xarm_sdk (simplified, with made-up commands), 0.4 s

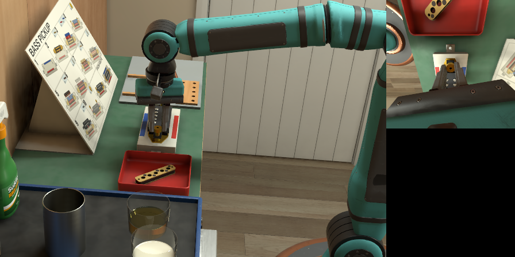R 603 7 64, 0 0 -100, 96 27 0, 19. Camera 448 1371 858, 4 -86 -50, -99 -9 7
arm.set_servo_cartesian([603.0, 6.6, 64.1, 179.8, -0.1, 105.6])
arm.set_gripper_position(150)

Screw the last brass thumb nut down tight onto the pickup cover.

arm.set_servo_cartesian([603.0, 6.6, 63.9, 179.9, 0.0, 43.9])
arm.set_gripper_position(74)
